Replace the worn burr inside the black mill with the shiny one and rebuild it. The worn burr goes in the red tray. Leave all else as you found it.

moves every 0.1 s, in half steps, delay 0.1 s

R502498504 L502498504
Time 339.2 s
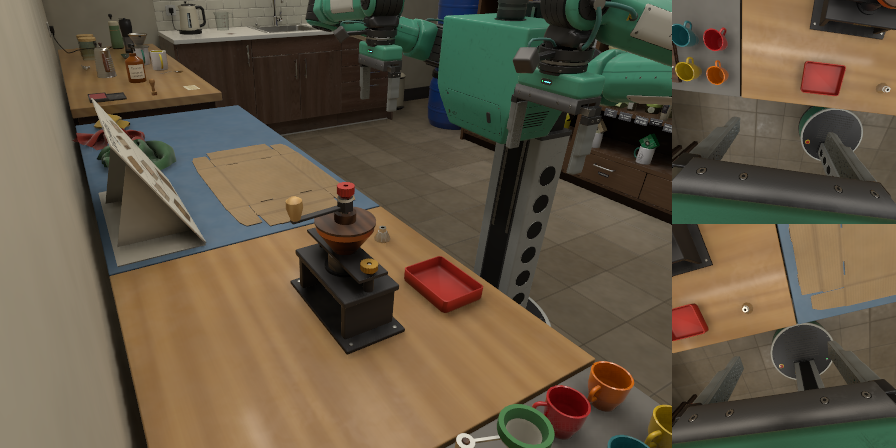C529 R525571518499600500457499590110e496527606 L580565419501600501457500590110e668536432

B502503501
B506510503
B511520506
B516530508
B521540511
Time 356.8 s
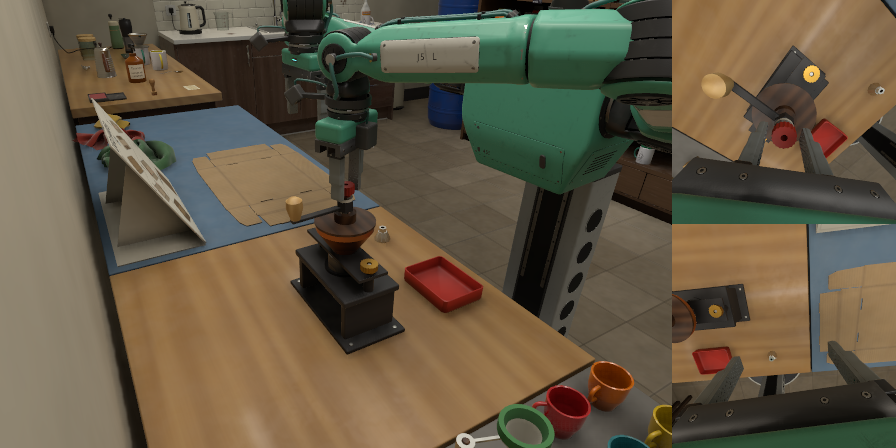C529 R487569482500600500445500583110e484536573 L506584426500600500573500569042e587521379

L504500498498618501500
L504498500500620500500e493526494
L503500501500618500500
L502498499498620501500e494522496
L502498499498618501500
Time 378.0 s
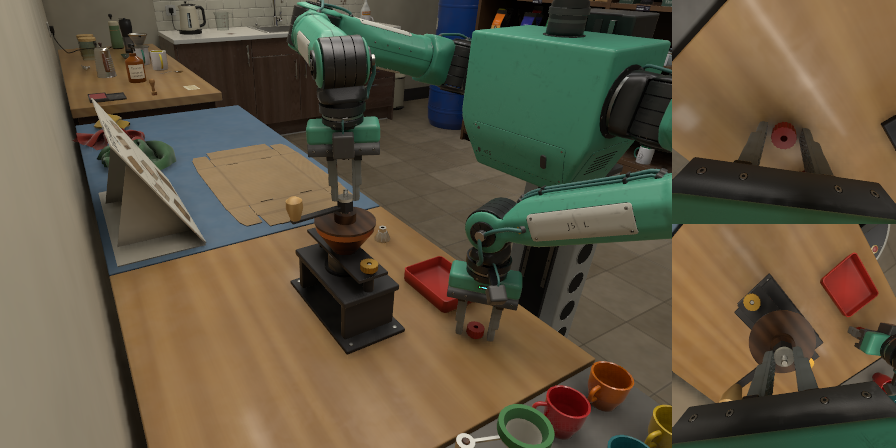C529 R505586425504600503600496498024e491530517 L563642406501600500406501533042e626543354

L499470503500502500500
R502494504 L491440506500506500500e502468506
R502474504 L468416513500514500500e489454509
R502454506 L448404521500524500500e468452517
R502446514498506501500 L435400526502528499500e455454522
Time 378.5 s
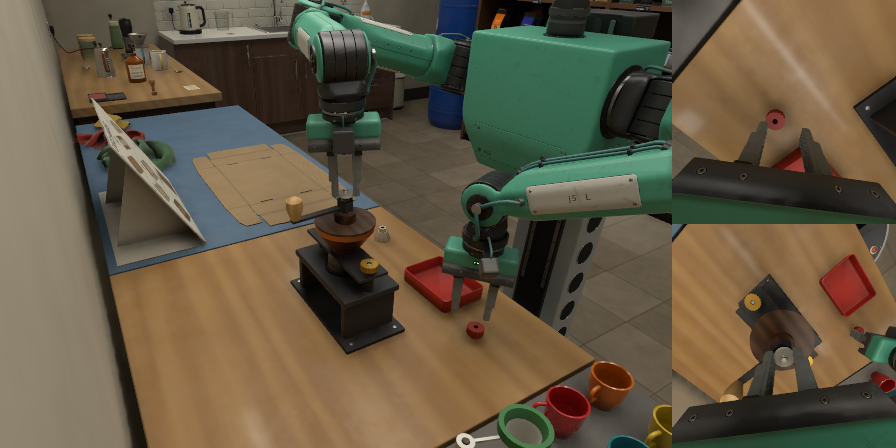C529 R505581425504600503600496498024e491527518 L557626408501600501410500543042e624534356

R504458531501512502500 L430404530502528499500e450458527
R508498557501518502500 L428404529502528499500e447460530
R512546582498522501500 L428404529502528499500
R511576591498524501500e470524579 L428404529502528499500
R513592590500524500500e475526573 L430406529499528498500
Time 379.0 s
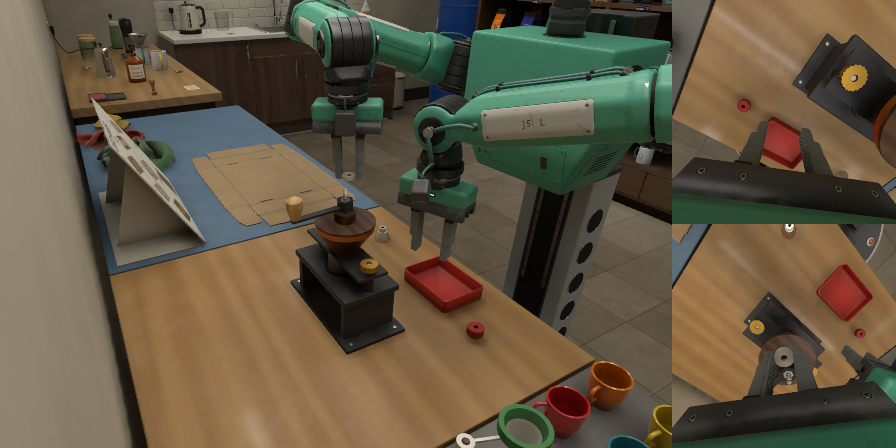C529 R507586441503600501598498481023e487527533 L537600415502600503424500565042e611523363

R513604581501526502500e478536563 L430404529499528498500
R510606573501526502500 L430410529502528499500
R511608571501526502500 L419426529502528499500
R511610569501524502500 L411448532500528500500
R509608570499524503500 L420472530500524500500e427498555
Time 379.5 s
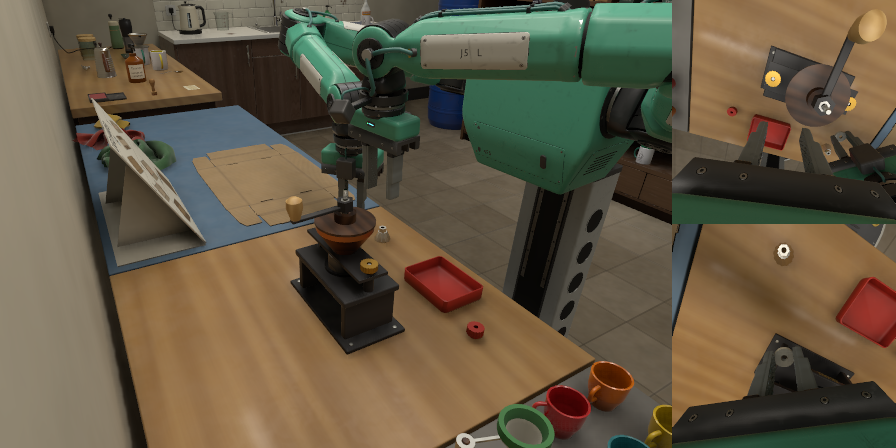C529 R510615462501600501591499458023e482539548 L515579423504600503445500583042e594517376

R511606569499524503500 L436488524500518500500e441504546
R512588556500522500500 L467496514
R510568541500516500500
R506536521501508502500
R503510507
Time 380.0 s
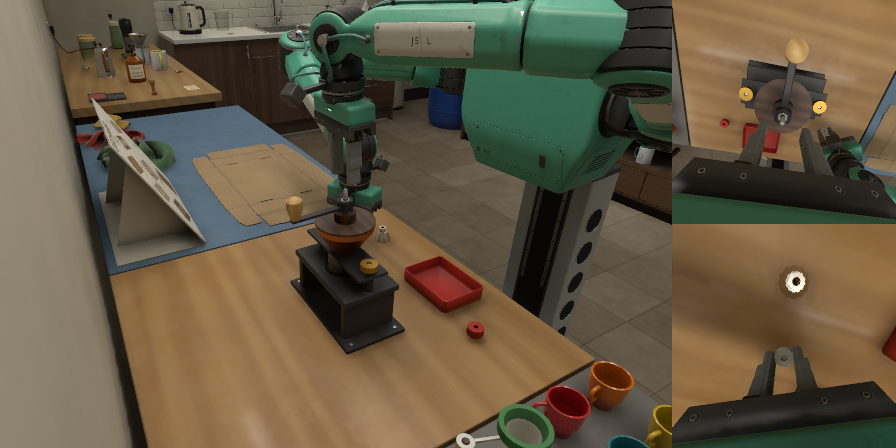C529 R512637475500600500583500444023e480549557 L506577426505600502451500587042e586518382

R503498501
hold
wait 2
R501498497 L504500498
R502498495 L506500498
hold
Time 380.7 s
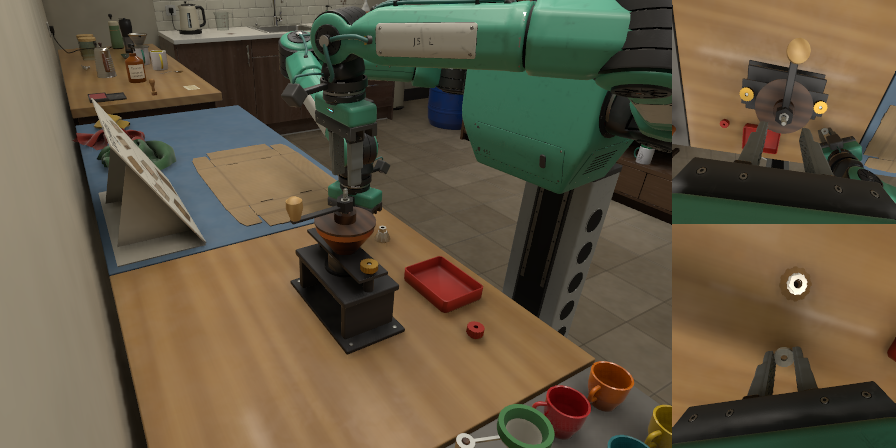C529 R511637475500600500583500444023e480549557 L506578426505600502451500587042e586518382

hold
hold
L500522500500502500500
R503502501 L499546498
R502518499 L502558499
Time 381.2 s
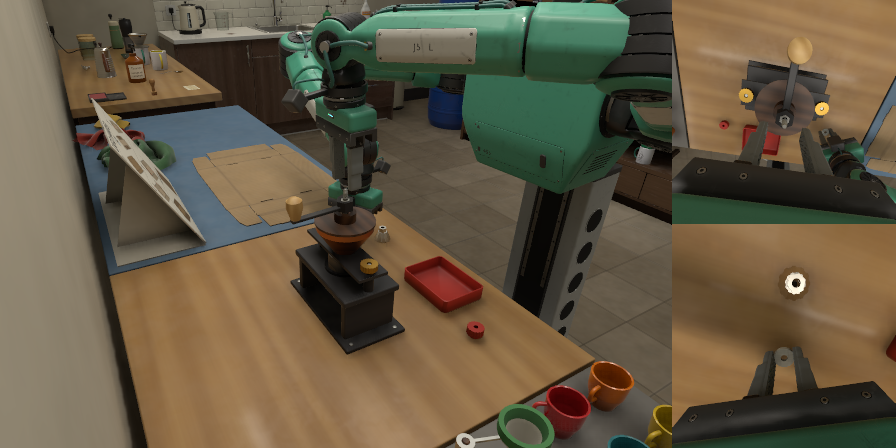C529 R512637475500600500583500444023e480549556 L506583426505600502452500588042e586520381

R502532499 L503554501
R501526502e498510496 L504534500
R501512502500500500515 L505514502500500500460e496506502
L503500501500500500460e497498503
L503496501500500500460e495500504
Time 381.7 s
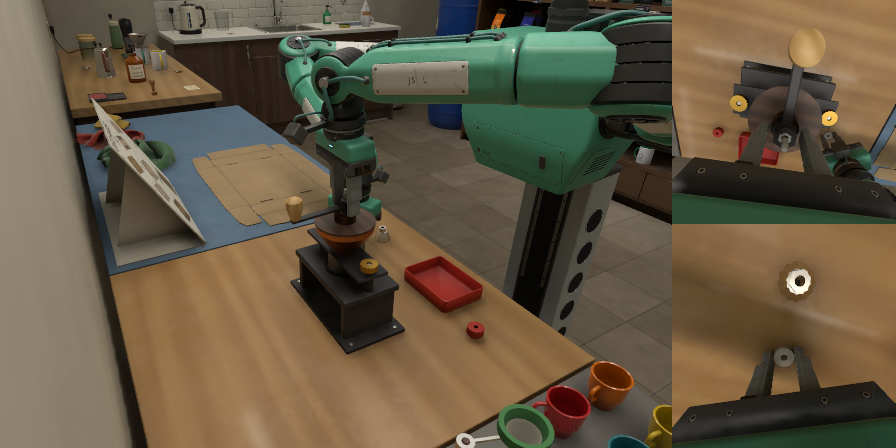C529 R511642475500600500583500444038e480551555 L506591426505600502452500588025e585524380

hold
R502492499
R501466493498502501500 L503496501498500505500
R500438485498504501500 L503488501496500510500
R497410467500506500500 L504456500497500508500
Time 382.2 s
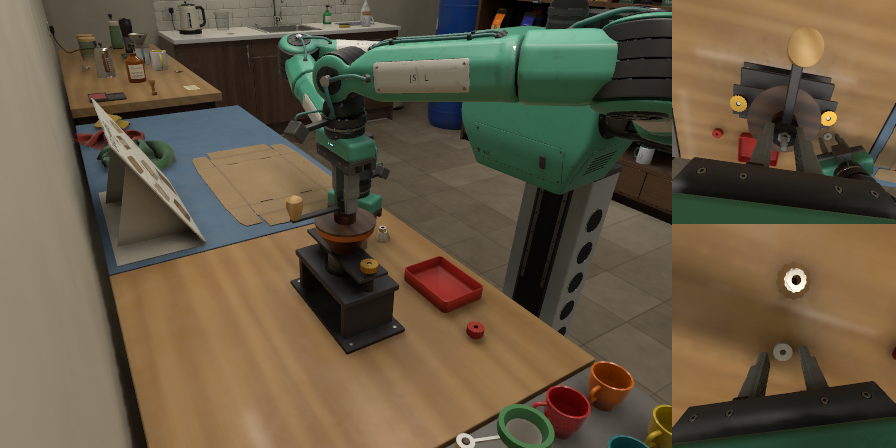C529 R511636473500600499582499442038e480549556 L506590426502600501452500588025e586523380

R497392450502508499516e507444463 L506426498
R495384439501508502500 L511424489499500503500
R494386438501508502500 L523448478
R494386438500508500500 L542492455e543498467
R494386438500510500500 L560536435e558516451
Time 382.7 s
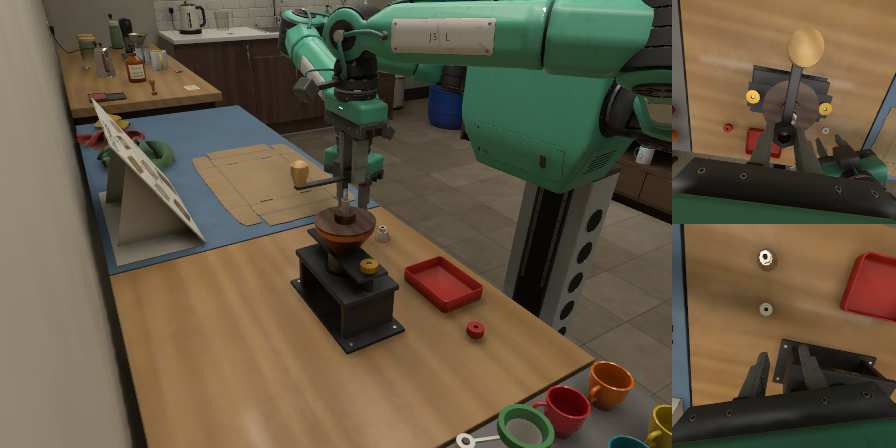C529 R509606458500600500577500436053e483533546 L511577421500600500452500588025e593517377

R494392431500510500500 L568568427e563536442
R493398423500508500500 L565586431e559548444
R491410413501508502500 L560596435e552548453
R488424408501508502500 L555600439e550550458
R491452413500508500500 L550606447e541556464
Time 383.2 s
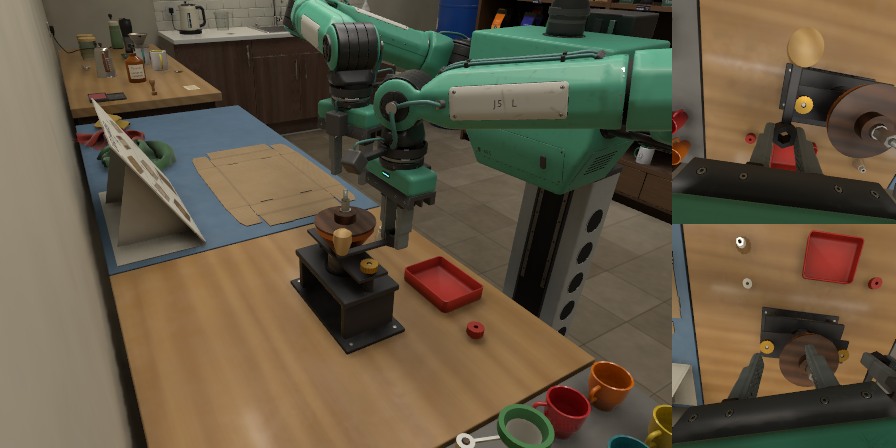C529 R506580435499600501571501430054e490522527 L527601402500600500452500588025e610528362

R492478428500506500500 L542610455e528556473
R494494459 L533618465e516558481
L526618474e506556487
L521598483
L516574487
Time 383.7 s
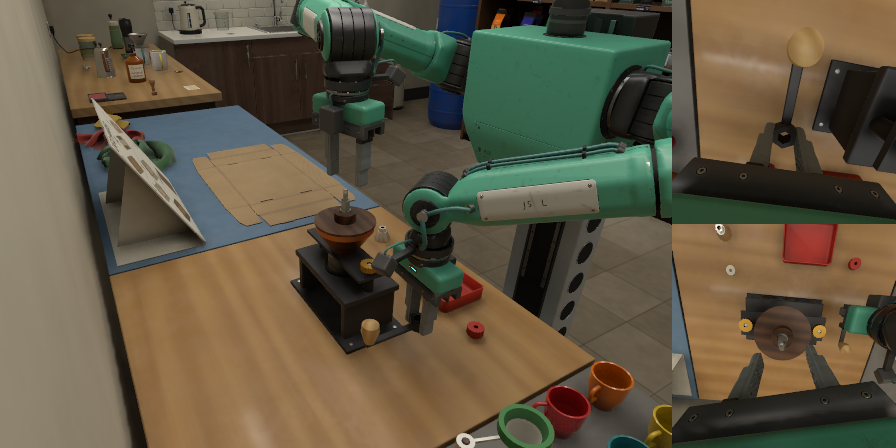C529 R505577425500600501569501428054e493521518 L536632393500600500452500588025e615542357

L510540492500498500500
R501498502
hold
hold
hold
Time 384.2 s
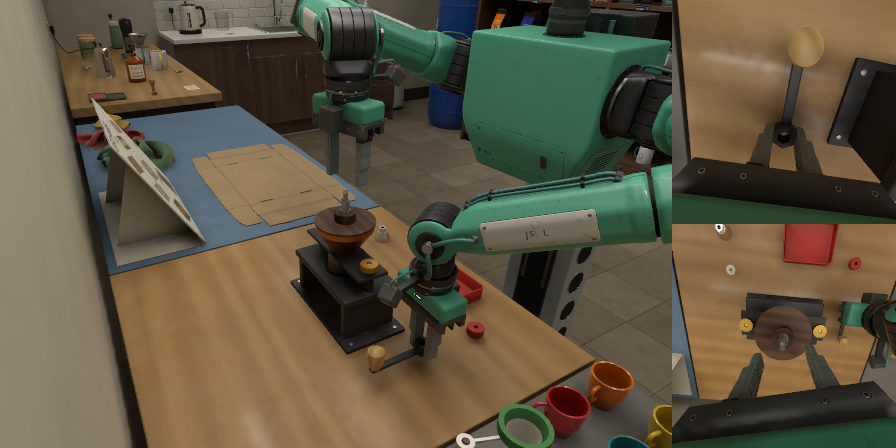C529 R505577425499600501569501428054e493521518 L537637391500600500452500587025e616545356

L501498502
R500498504 L499498503
R500498506
L500496504
hold
hold
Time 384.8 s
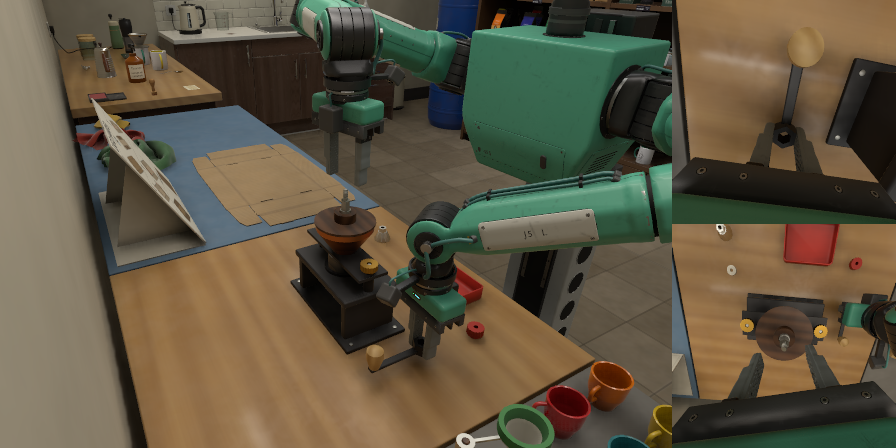C529 R505577425499600501569501428054e493521518 L537637391500600500452500587025e615545356

L501498502
R502516504 L501508502499500498500
R502550504 L501528502502500495500
R499574503 L499532503504500494500
R499580503 L499520503
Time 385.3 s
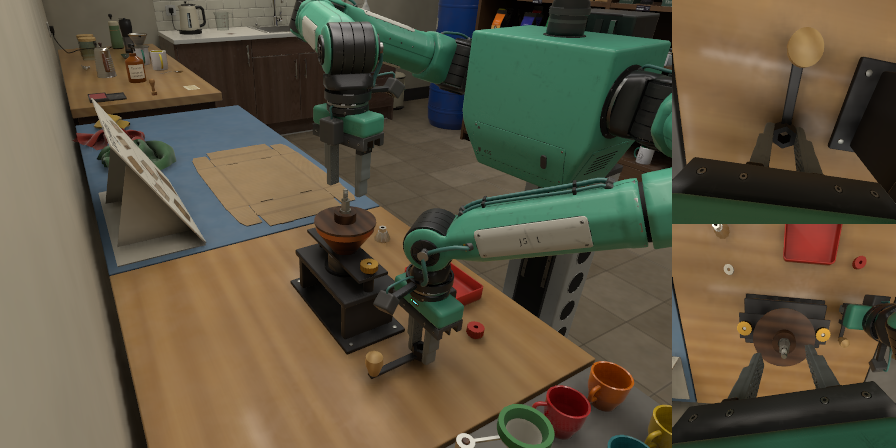C529 R505587425499600501569501428054e492526518 L537642392504600502452500587025e613549357

R502560504 L501504502500500500515
R502530504498500501500
R501508502498500501460
R501500502500500500460
R501498502500500500460
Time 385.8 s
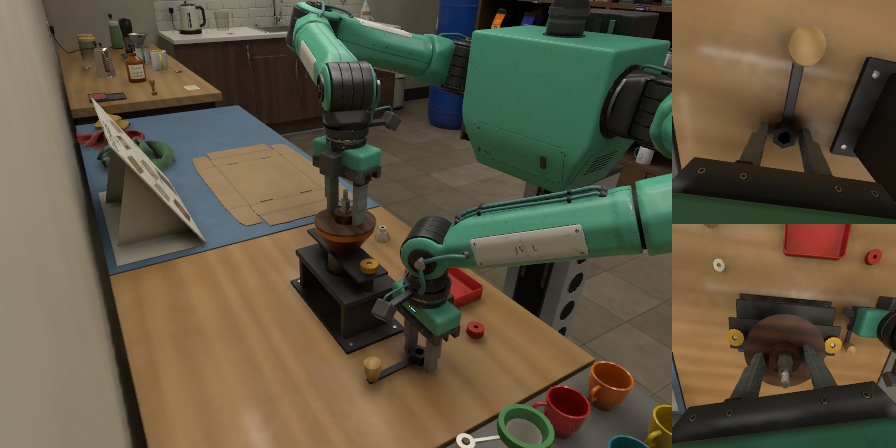C529 R505595425499600500570501428036e490530518 L537643391503600502452500588040e613549357

R501498502500500500490
R502498504500500500490 L501484502500506500500
R502498504500500500490 L501456502497514499500e499476503
R502482504 L497438503497540499500e499470503
R502456504 L496440506497578499500e497474503
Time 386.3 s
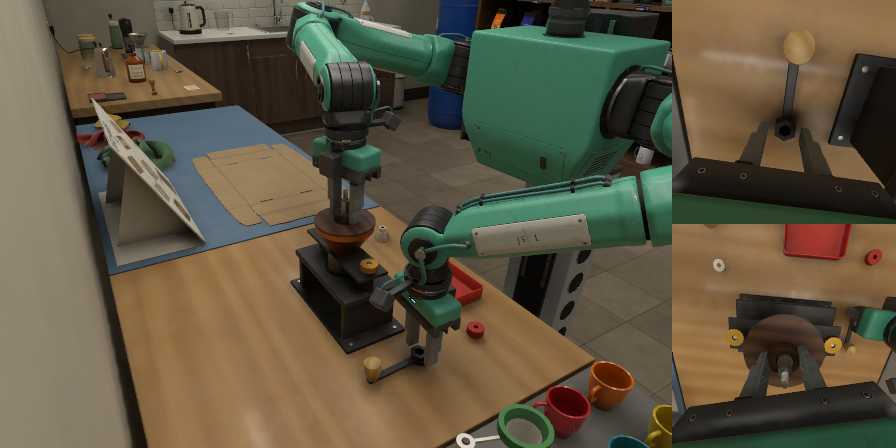C529 R505594426499600500570501428036e490529518 L536635391504600501466501594040e614545357

R501428502 L496448506496602500500e492474507
R501412502 L492452507496610500500e490476508
R499412509 L490452508496610500500
R492426518 L489450509494612502500
R480458541500502500500 L489452509494612502500e504486500
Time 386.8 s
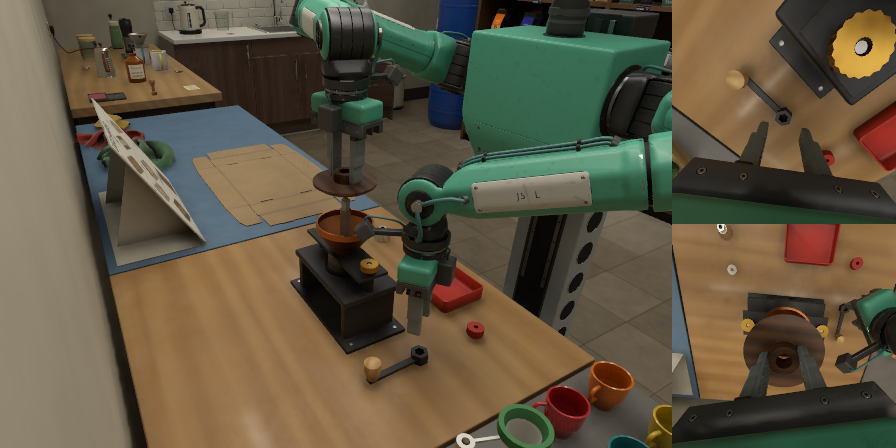C529 R504574427499600500570501428036e493520520 L534622393501600494561504579040e614539358

R463490569 L487452510496612502500e503480503
R454526588500502500500e471514583 L487452512497610503500e508486499
R451550591e470524586 L488452513497612503500e512494497
R457568585500502500500 L487452512497612503500e509498496
R462582576500504500500 L486454514500612504500e507502497
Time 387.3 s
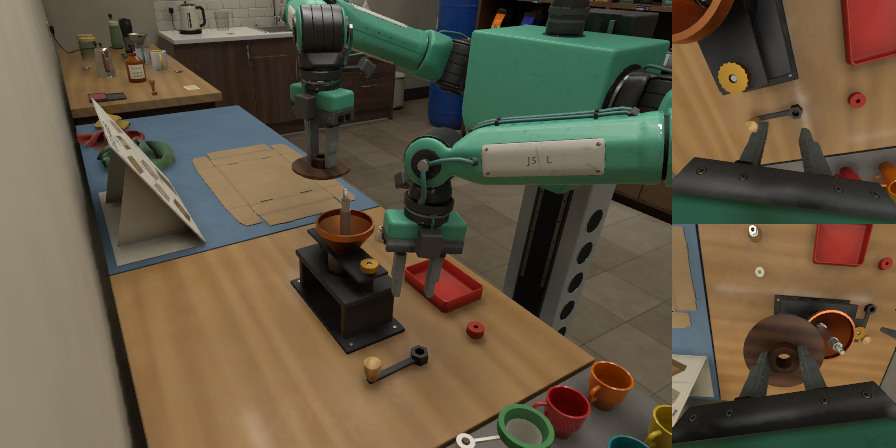C529 R492582448499600500568500427036e486524542 L530609395492600496599508485040e617535357

R463586569 L483458518502610504500e498500501
R465592568500502500500 L480460521502612504500e487500505
R469596558500502500500 L477462524502612504500
R479606543500502500500 L476464525503610501500
R485614532500504500500 L471468529503592501500e457506515
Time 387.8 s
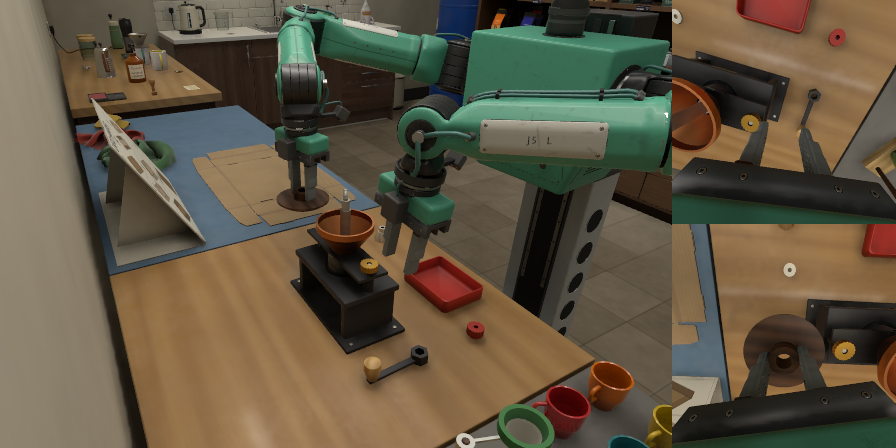C529 R483608464500600500566500425036e481538557 L524599401491599509537512408040e614536358

R487614527 L460476535503556501500e445496524
R488602524500502500500 L462496533501526502500
R492582518e496538502 L477528522
R496550510e498520501 L493536509
R500520504 L501520502500500500500
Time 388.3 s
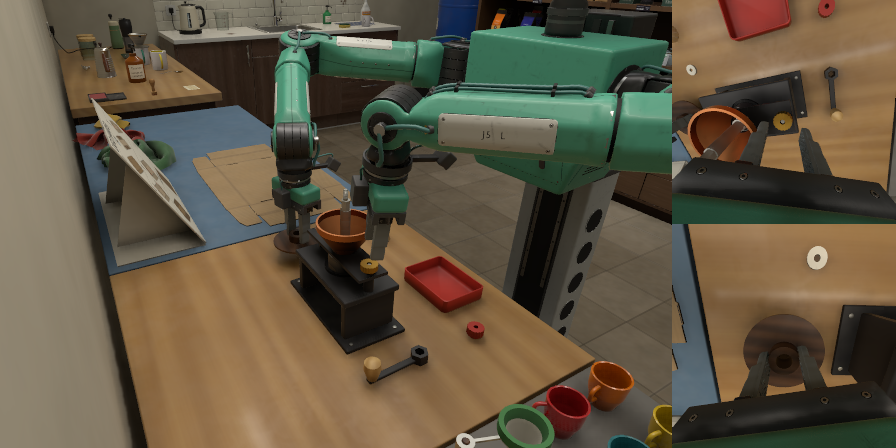C529 R480634470500600500565500424036e480549559 L516601407494599512511513401040e605538362

R503500501
hold
hold
hold
hold
R503496497 L504498498
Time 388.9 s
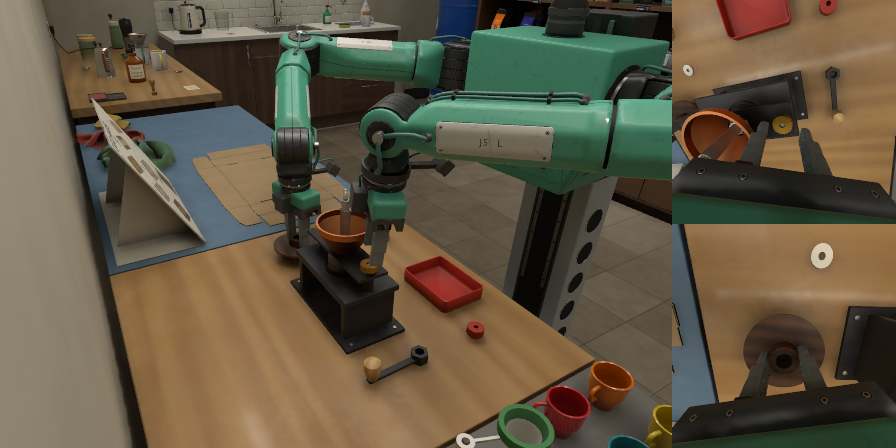C529 R480634470500600500565500424036e480549559 L516602407494599512511513401040e605538362

hold
hold
hold
R501518502
R501534502
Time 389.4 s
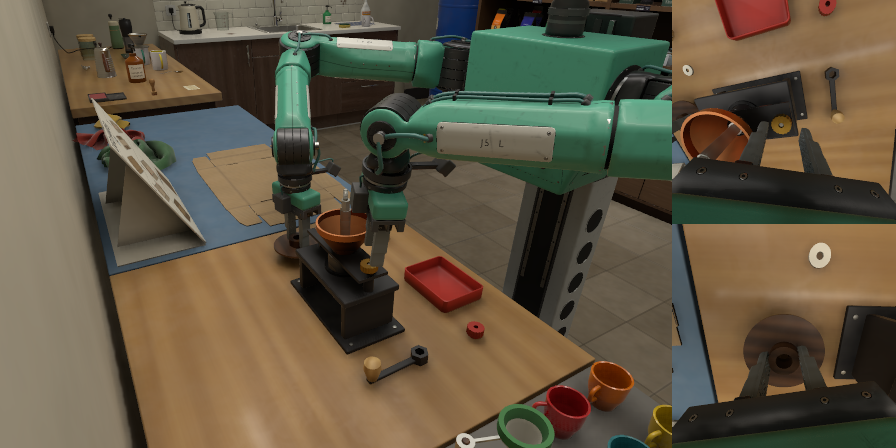C529 R480635469500600500565500424036e480550558 L517602407494599512511513401040e605538362

R503528501
R502510499498500501518
hold
hold
hold
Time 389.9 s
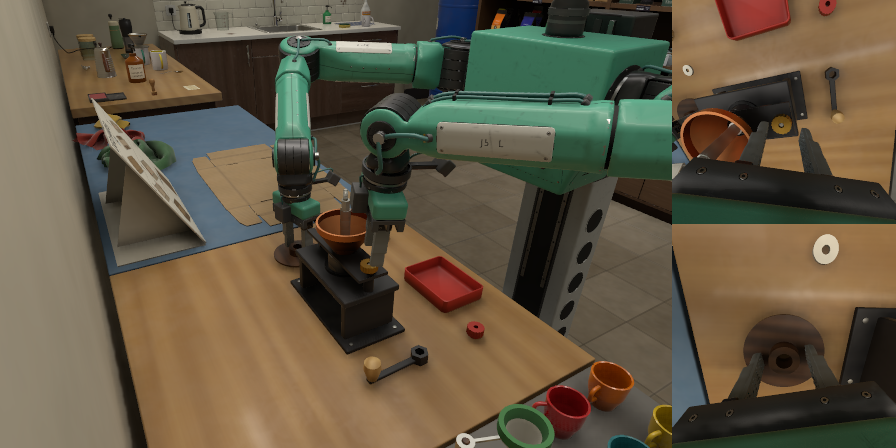C529 R480639469500600500565500424054e480552558 L517602407494599512511513401040e605538362

R503494501500502500500
R502470499499504498500
R505438496499508498500
R511408485498524496500
R519390473497540493486e504452494
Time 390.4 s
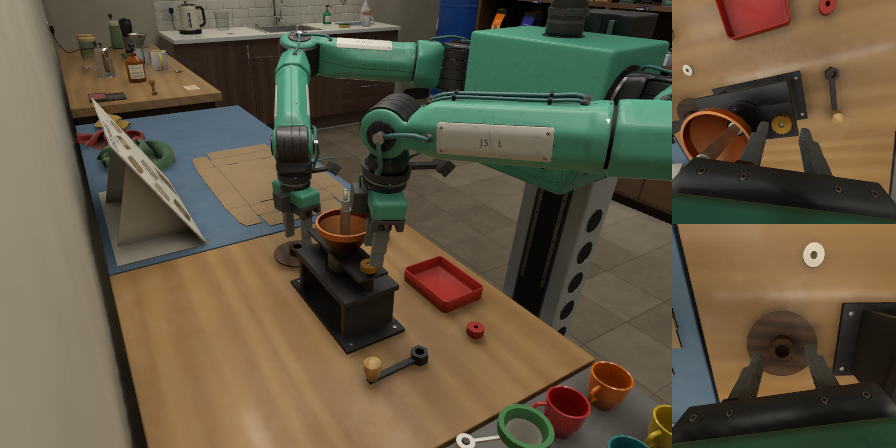C529 R481628468502600499558498418054e480547559 L517602407494599512511513401040e605538362

R522382465494546490500e505450491
R525384460493548492500e506452489
R532392446493548492500e507456469
R539408432493544492500
R541440430494530496500
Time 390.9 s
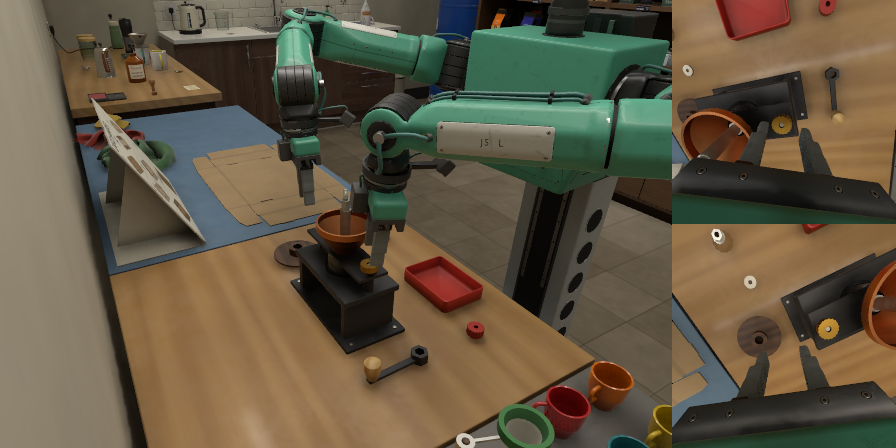C529 R489598454507599489517488402040e482534553 L517602407494599512511513401040e605538362

R537474437497514499500
R525514460
R512538482
R505532496
hold
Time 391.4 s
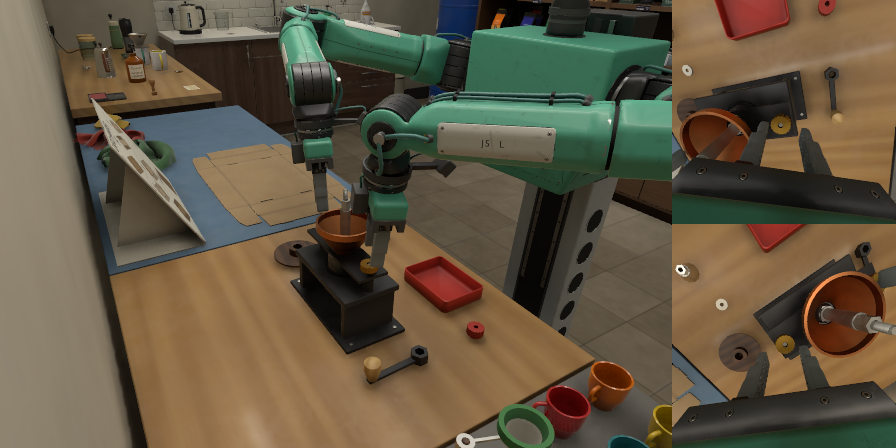C529 R494601444507599488511487401040e483535544 L517602407494599512511513401040e605538362

hold
hold
R503512501 L501512502
R503524501 L500524504
R504526498 L496526506
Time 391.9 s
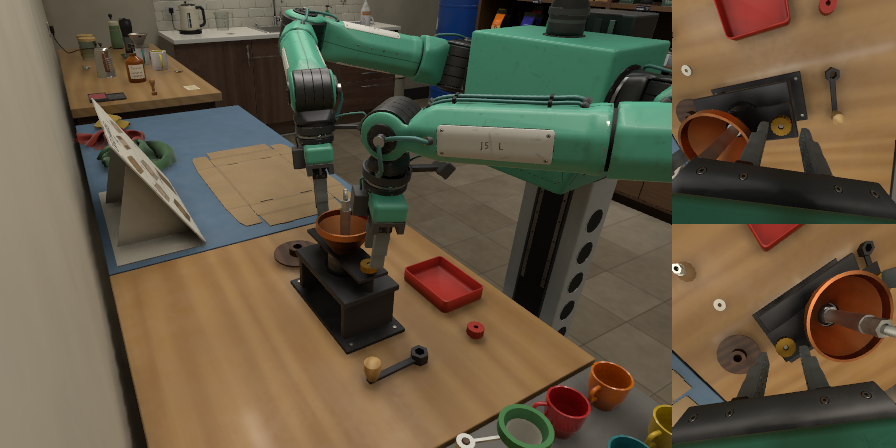C529 R495604444507599488511487401040e482536544 L517604407494599512511513401040e604539362

R505522496 L497520508
R506518498 L500518506
R504516500 L502516504
R504512500 L501512502
R503506501500500500460 L500506500501500502460
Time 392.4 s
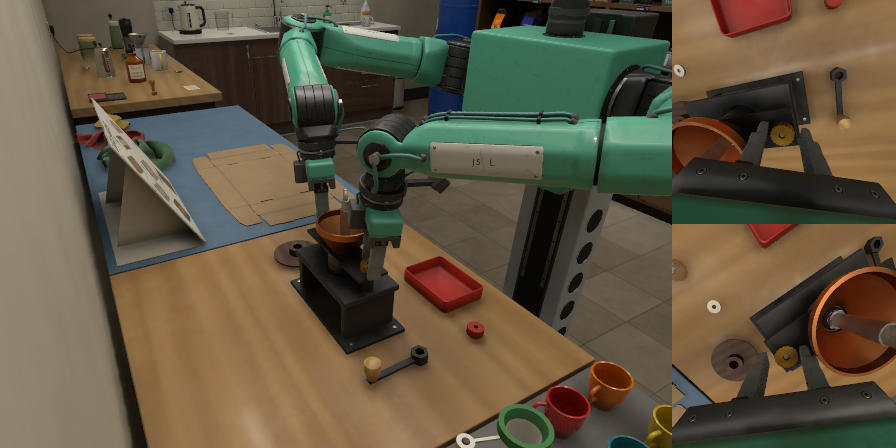C529 R495609443507599488511487401040e482539542 L516610408494599512511513401040e603542362

hold
hold
R502500506 L503498497497500499500
R502500506501492502500 L503498497497492499500
R502500504500456506500e501502493 L502498499500456494500e491490506
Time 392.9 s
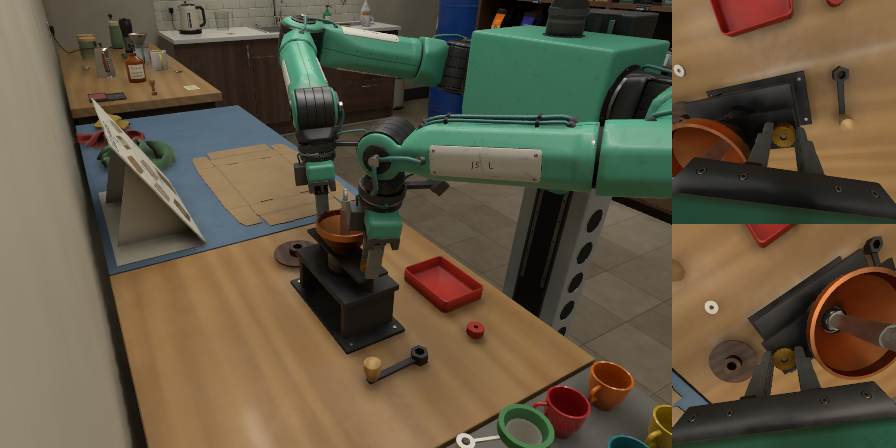C529 R495609443507599488513487402028e482539542 L516610409493599512512513402028e603542362

R502500504498416512500 L503498501499416487500
R502500504499396513500 L503498501500396485500e487484510
R502500504499392513500 L503498501501390487500e484478513
R503500501499392513500 L502498499500392489500
R503500501500392511500 L502498499498392490500
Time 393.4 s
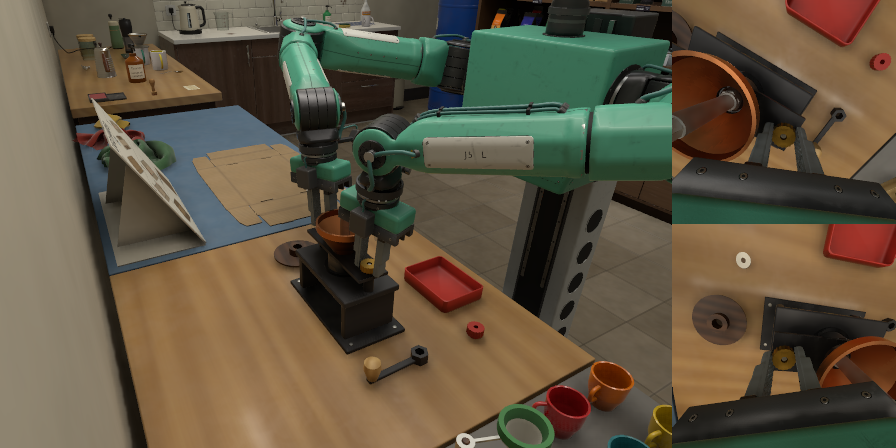C529 R495609443504600493586493450027e482540539 L516610409496600507586507450027e600537365

R503498501499392509500e501508491 L502498499501392491500e489486509
R503498501496392506500 L504498500501392493500
R503498501496392506500 L504498500502392495500e493480509
R503498501496392506500 L504498500504394494500
R503498501494392507500 L504498500505394491500e491484510
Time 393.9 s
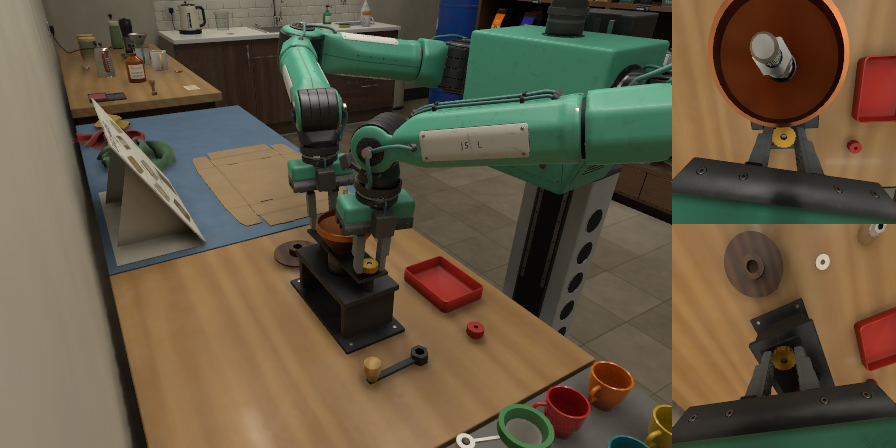C529 R495609443504600496588499547027e482543538 L515610409496600505589501546027e599532366

R503498501494394507500 L504498500505392491500
R503498503494394507500e499508498 L504498500503392492500
R503498503495392509500 L507498501506392493500
R503496503495394509500 L507498501506394493500e493484509
R503496503494392507500 L507498501508394493500
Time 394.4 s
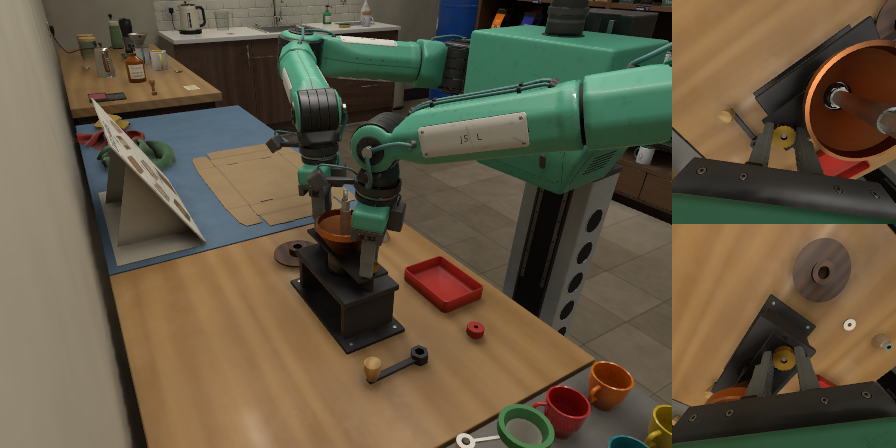C529 R495609443503600497508503600027e482545538 L515610408496600504508497600027e598526369

R503496503493392505500 L505498502508392493500e492484512
R503496503493394505500 L505498502506392493500
R503496503491392506500e500506504 L505498502507392495500e494482511
R503496503493392505500 L506498504507392495500
R502496504493392505500 L506498504507392495500e493482514
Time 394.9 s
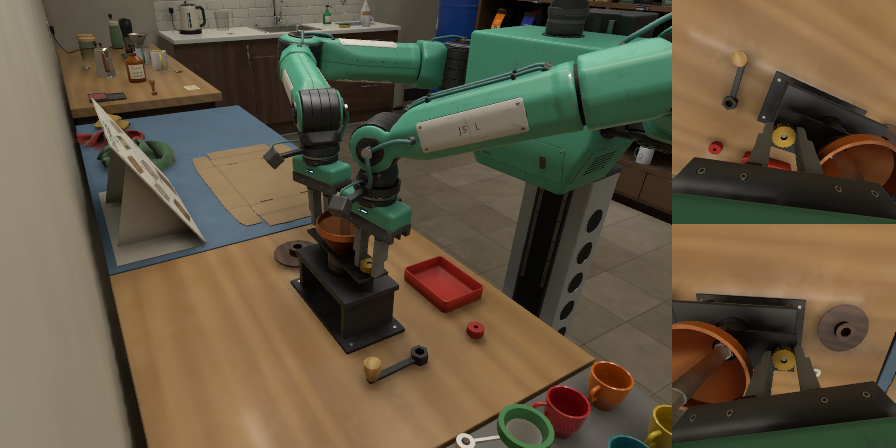C529 R495609443502600496419504558027e482547538 L515610408497600504419495558027e597520372

R502496504495402504500 L506498504507402495500
R502498504496438502500 L506498504505438496500
R502498504498478501500
hold
hold
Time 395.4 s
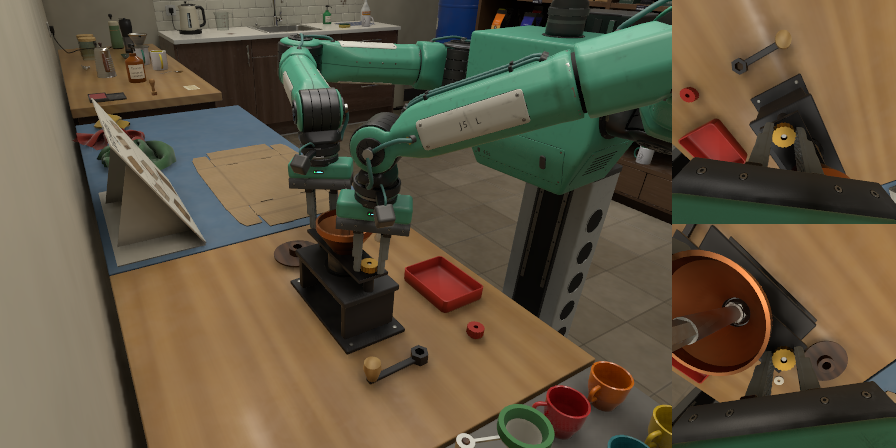C529 R495609442503600495401503515027e481549538 L515610408497600505401497514027e597517374

R502498504500500500510 L503498503500500500510
R501496502500502500506 L503496501501504502506
R501488502494514496500 L503488501506516504500
R501482502493532492500 L502482499509532505500e515514483
R500484504495564489500 L503484497506562509500e516520481
R499488507499592487500 L505490496501590513500e516532476
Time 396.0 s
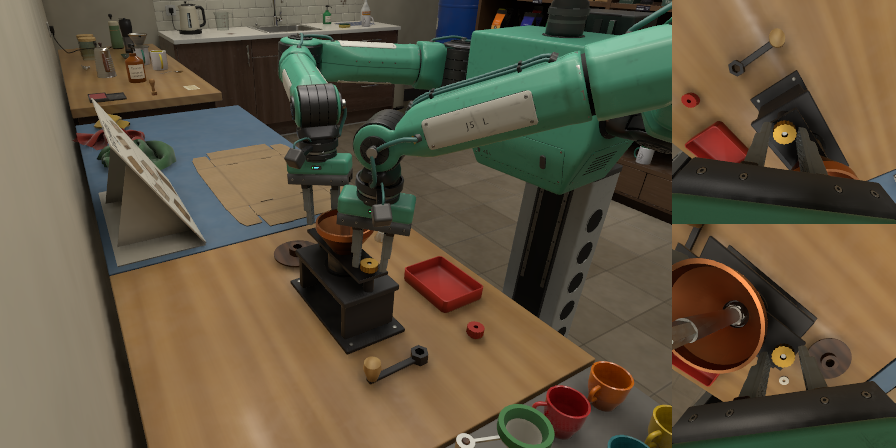C529 R495607443505599491405508531037e481548541 L516607408495599509405493531033e600519371

R500494504501604487500 L505496496497604514500e513534478
R502498504506606487507 L504498498495606515507
R502498504507608486500e501488502 L503498501494608513500
R501498502507606486500 L503498501492606512500
R501498502507606486500 L501498502493608514500e499526492
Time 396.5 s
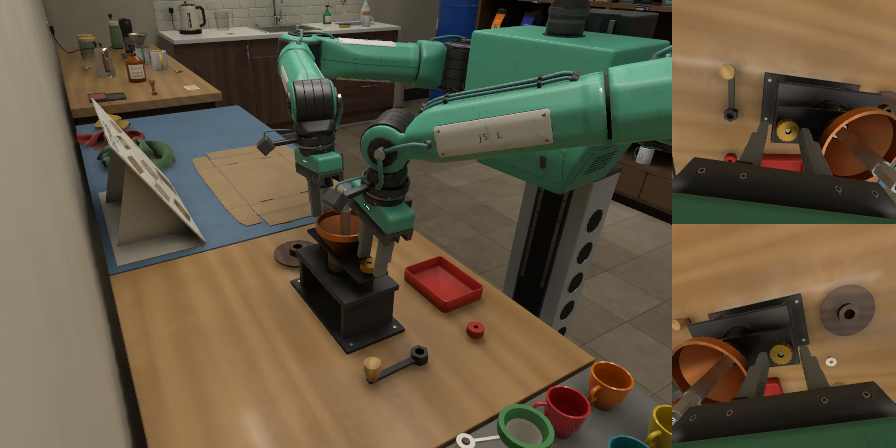C529 R495606444507599488475513596040e481546544 L516607407493599512474486596040e603528366

R501498502507606486500 L501500502493608514500
R503498501508606488500 L501498502490606513500e496524495
R503498501508606488500 L503498501490606513500e497518497
R503498501507606486500 L503498501493606514500
R503498501507608486500 L503498501493606514500e500524494
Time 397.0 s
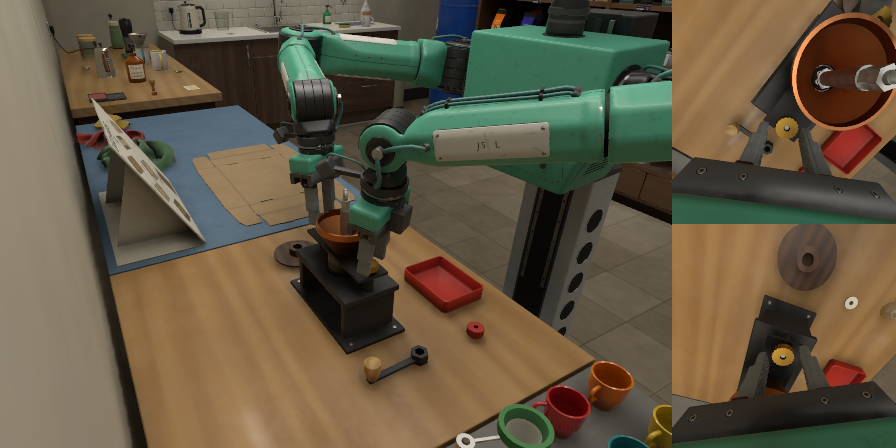C529 R495606444507599488569504573040e481544544 L516607407493599512569496572040e604533364

R503498501507606486500 L503498501492606512500
R503498501507606486500e502486495 L501498502492606512500e496516500
R501500502507606486500 L501500502493606514500
R501498502509606485500 L501498502493608514500e498520496
R503496501510606487500 L503498501493606514500
